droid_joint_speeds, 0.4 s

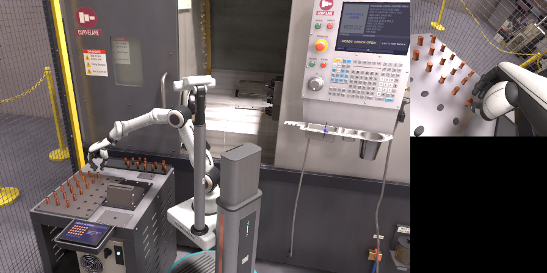R joints -23 20 95 23 33 -54, 660 337 931, 6 6 -100, 70 71 9, 18, tips 21 47 177, 34 86 178, 9 86 178, -15 60 82, -32 58 74. Torso joints 411. Base. Camera -1005 972 1863, 68 -61 -40, -66 -75 1

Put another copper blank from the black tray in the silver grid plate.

[0.25, -0.22, 0.22, 0.04, 0.00, -0.06, 0.86, 0.000, 0.003, 0.000, 0.000, 0.000, 0.000, 0.000, 0.000, 0.000, 0.000, -0.004, 0.017, 0.003, -0.009, 0.020, 0.000, 0.000, 0.000, 0.000]
